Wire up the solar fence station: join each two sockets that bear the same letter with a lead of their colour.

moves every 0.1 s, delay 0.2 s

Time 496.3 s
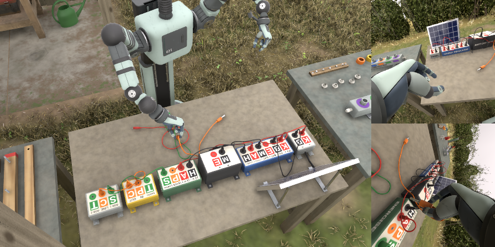C554 R488758410517585450596496526006t514525604i513548606m506538552r491536546e428675469 L593747547459584464435500576014t513479604i513442605m505463562r492466556e558662577

R489532468488497496500t500514496i502487495
R497530475t500513497i502488496
R503524483498500499500t501515495i503486494m500500501
R504513492t501512496i502488495
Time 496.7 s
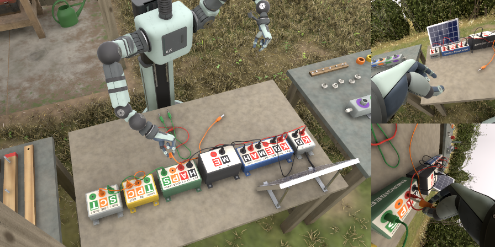C554 R482771395525572435595495531006t514525604i513548606m506538552r491536546e426690458 L592747547459584465435500576014t513479604i513442605m505463562r492466556e558662577

Rt501512497
hold
hold
hold
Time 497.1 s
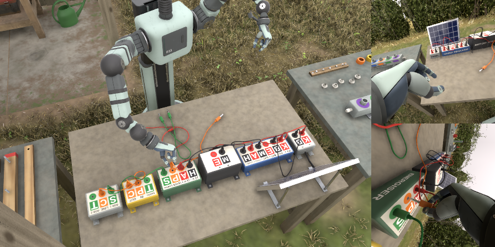C554 R483776391525571435595495531006t514525604i513548605m506538553r491536546e427694456 L593747547459584465435500576014t513479604i513442605m505463562r492466556e558662577

hold
hold
R500499501
hold
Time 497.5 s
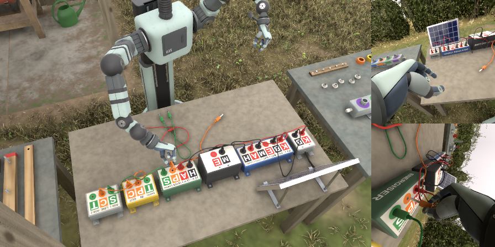C554 R483776391525572435595495531006t514525605i513548605m506538553r491536546e427694456 L593747547459584465435500576014t513479604i513442605m505463562r492466556e558662577

hold
R500501502497500499500
R500503502493500499500
R500503502492500499500
R500503502493500499500
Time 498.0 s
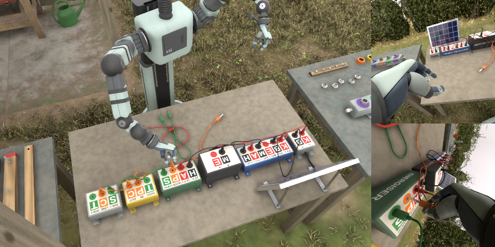C554 R483776392526568431595496532006t514525605i513548605m506538553r491536546e427694456 L593747547459584465435500576014t513479604i513442605m505463562r492466556e558662577

R500502502496500499500
R499500501498500500500
hold
hold
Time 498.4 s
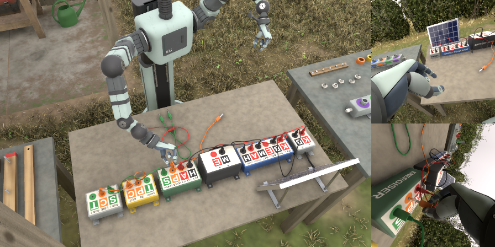C554 R484777392526563427595498532006t514525605i513548605m506538553r491536546e427695456 L593747547459584465435500576014t513479604i513442605m505463562r492466556e558662577

hold
R500500501
R500501501500500501500
R500502501
R499504501
R499505501
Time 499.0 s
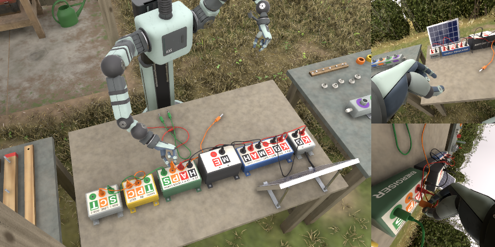C554 R484778392526563427595499532006t514525605i513548605m506538553r491536546e428695456 L593747547459584465435500576014t513479604i513442605m505463562r492466556e558662577

R499503501
hold
hold
hold
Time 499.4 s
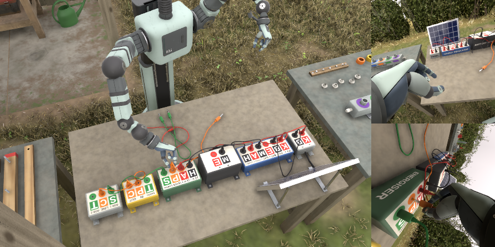C554 R484779392525563427595499532006t514525605i513548605m506538553r491536546e428696455 L593747547459584465435500576014t513479604i513442605m505463562r492466556e558662577

hold
R500502501501500500500
R500503500502500500500
R499503500502500498500
R499502501501500497500
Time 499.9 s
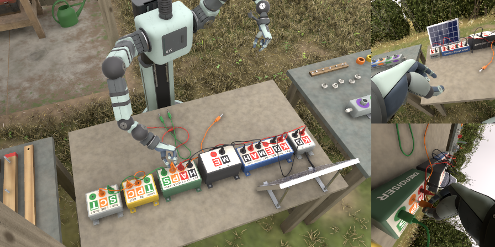C554 R484780392525564428595498532006t514524605i513548605m506538553r491536546e428697455 L593747547459584464435500576014t513479604i513442605m505463562r492466556e558662577

R499502501501500497500
R499502501501500498500
R499502501501500498500t503516495i503486495
R499503501501500497500t504518494i503484494
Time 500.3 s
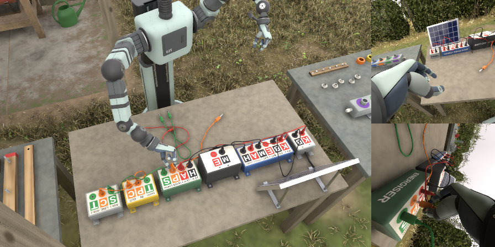C554 R483781392528564429595494532006t513525605i513548605m506538553r491536546e427699454 L592747547459584464435500576014t513479604i513442605m505463562r492466556e558662577

R498504500501500497500t504520493i503481492
R498506500501500498500t504522492i502478490
R499506501t504524491i503476488
R499505501t505525489i504475487
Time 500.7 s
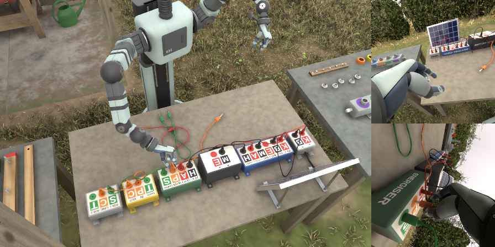C554 R483782391531564430594490532005t513526604i515548606m506538553r491536546e426702453 L593747547459584464435500576014t513479604i513442605m505463562r492466556e558662577

R499505501
R499505501
R499503501
R499500501
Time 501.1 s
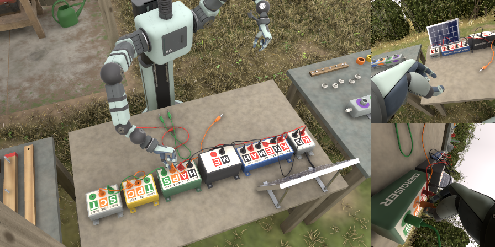C554 R483783392531564429594489532004t512526604i513548606m506538553r491536546e426703453 L593747548459584464435500576014t513479604i513442605m505463562r492466556e558662577

hold
hold
hold
R499499501t505519494i504481492
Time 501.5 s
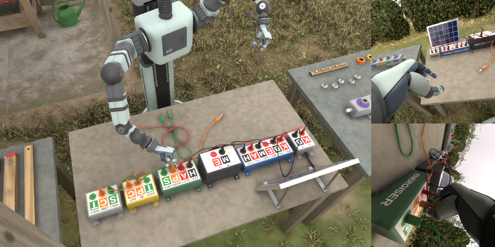C554 R483783392531564430594490532004t513526604i513548606m506538553r491536546e426703453 L593747547459584465435500576014t513479604i513442605m505463562r492466556e558662577

R499498501t501507498i501493498
Rt499500500i500501500
R500498501499500501500t499500500
R500496501498500505500t500499500
R500493501496500510500i500500499
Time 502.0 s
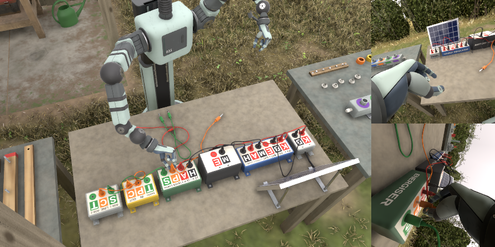C554 R483783392530564430594491532007t513524604i513550606m506538553r491536546e426702453 L593747547459584465435500576014t513479604i513442605m505463562r492466556e558662577

R500492501495500513500t500497499i499502499
R500492500495500514500t500495500i499507499m500499502r500499503
R499493500496500514500t500496500i499508499m500500503r500499504
R498494500496500513500t500499501i500505500m500499506r500500505e516485509
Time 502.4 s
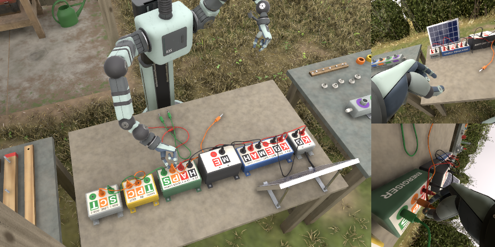C554 R483780391519564426594509532011t513522604i513553605m506538553r491536547e432694456 L593747547459584464435500576014t513479604i513442605m505463562r492466556e558662577

R499496501497500508500t500502500i500501500m500500503r500499505
R499498501499500503500m500498504r500499504
Rt500502500i500498500m500499503r500499503
Rr500499502
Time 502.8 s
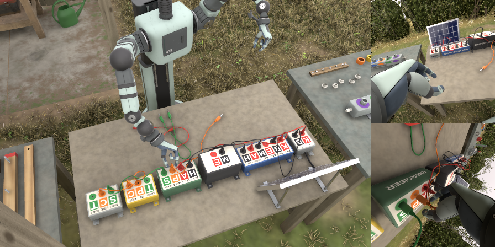C554 R483778391511563423593522531013t513521604i513558605m506537558r491534553e437689459 L593747547459584464435500576014t513479604i513442605m505463562r492466556e558662577

Ri500500501m499501503
R501500500t500504500i500497500
Rt500505500i501495500
R501500500i501494500
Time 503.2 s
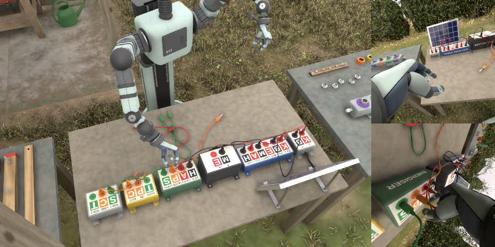C554 R483778391511563423593522531011t513523605i513557606m505537562r491533555e437689459 L593747547459584464435500576014t513479604i513442605m505463562r492466556e558662577

Rt499504500i500495500
Rt500504500i500495500
Rt500504500i500499500
Rt500505500
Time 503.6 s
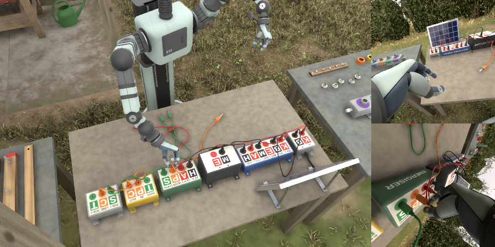C554 R483779391511563423593522531003t513528605i513551606m505537563r491533555e437690459 L593747547459584464435500576014t513479604i513442605m505463562r492466556e558662577

Rt500505500
Rt500503500
R499500501t501504498i501493498m500500499
R498503501t501507497i502490497m500500497r500500498
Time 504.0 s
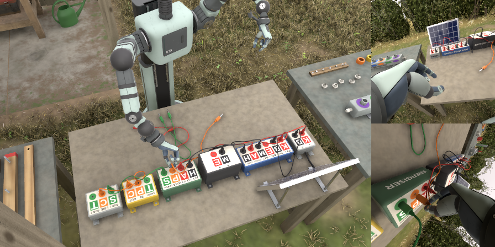C554 R483778391511563423593522531000t513532605i513551606m505537563r491533555e437690459 L593747547459584464435500576014t513479604i513442605m505463562r492466556e558662577

R498507501
R497510501t501508497i501491497m500500497r500500497
R495513501t501510497i501490497m500500497
R494515501t502512496i502488496r500500498
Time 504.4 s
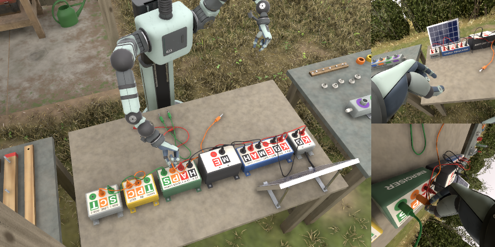C554 R484779391512562423593521531000t512532604i513548605m505537560r491533553e437691458 L593747548459584464435500576014t513479604i513442605m505463562r492466556e558662577

R494516500t502513495i502487495m500500497r500500498
R494517500t503515494i503485494r500500498
R493517501t502516493i503484493m500500498r500501498
R492519502t502515494m500500498r500501498
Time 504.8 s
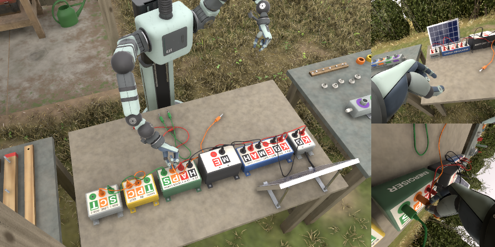C554 R484782390512562422593521531000t512534604i514546605m505537556r491533550e437693457 L593747548459584464435500576014t513479604i513442605m505463562r492466556e558662577

R491522502m500500498
R490523502i502488495m500500498r500501498
R489521501
R490516501
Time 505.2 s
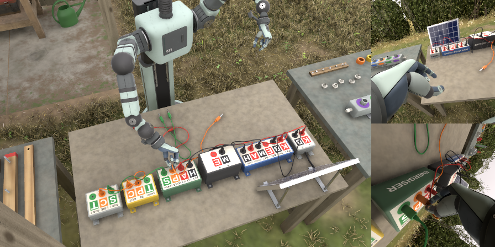C554 R484782390513560421593520531000t512533604i514543604m505537554r491535548e437694456 L593747548459584464435501576014t513479604i513442605m505463562r492466556e558662577

R493510502
R495504503
R497499503
R497498503
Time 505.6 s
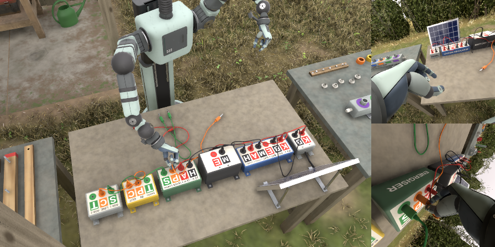C554 R484782390512562423593521531000t512534604i514544604m505537554r491535547e437693457 L593747547459584465435500576014t513479604i513442605m505463562r492466556e558662577

hold
R498499504
R498499504
R499499502500500500500
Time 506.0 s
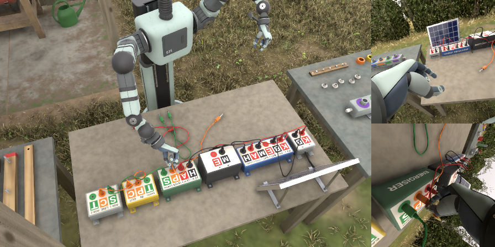C554 R483781390511563423593522531000t513535603i514545605m505537554r491535547e438692458 L593747547459584465435500576014t513479604i513442605m505463562r492466556e558662577

hold
hold
R499499502
R499499501
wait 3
Ri503486494m500500499r500501500
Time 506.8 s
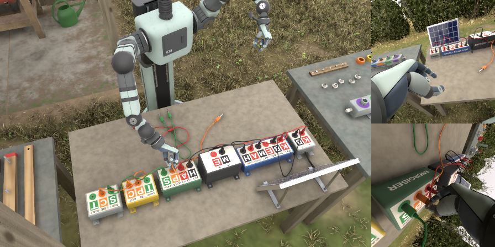C554 R483781390511563423593521531000t514536603i514545605m505537554r491535547e438692457 L593747547459584465435500576014t513479604i513442605m505463562r492466556e558662577

Rt500510496i502489495m501500500
Rt499499499i499500498m500499504r500499504
Rt499487502i495511501m500501506r500500506
Rt500484502i498514502m500500508r500498507
Rt500486501i498514501m500498504r500499504
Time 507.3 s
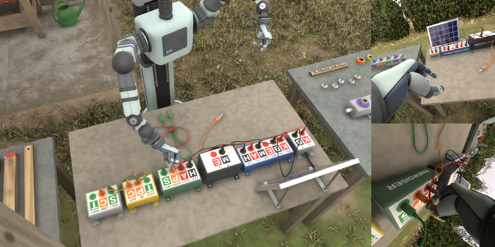C554 R484781389511563423593521531000t513534603i514547604m505537557r491535551e438692457 L593747547459584465435500576014t513479604i513442605m505463562r492466556e558662577

Rt500493500i499510500m500499503r500499503
Ri499502500
hold
hold
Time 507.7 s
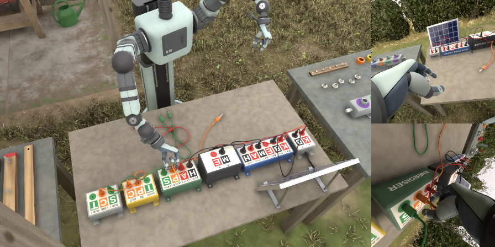C554 R483781390511563423593522531015t513521604i513560605m505536562r491534555e438692458 L593747547459584464435500576014t513479604i513442605m505463562r492466556e558662577

Ri500498500
R498495505
R495488512
R488480517502500500500
R479474519504501499500
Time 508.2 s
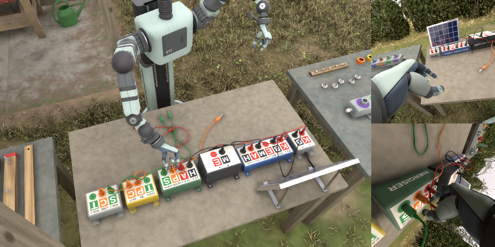C554 R483780391511563423593522531014t513520604i512558605m505536562r491534556e437689459 L593747547459584465435500576014t513479604i513442605m505463562r492466556e558662577

R468476515508502498500
R457484509513502497500
R452498501516502497500
R453510495517502496500
